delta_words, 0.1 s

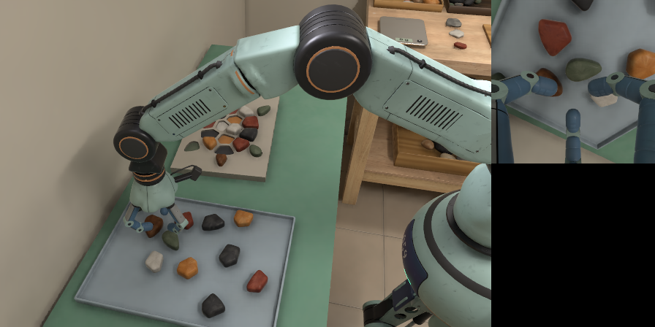R -190 702 551, 0 100 0, -7 0 -100, 39, tips 0 -28 132, 23 13 132, -24 14 132. Base. Camera 765, -1 69 72, 100 1 0

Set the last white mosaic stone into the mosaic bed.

R left 17 down 14 near 45 ccw 6 open 1t500501500i501500500m499499500 B500500500
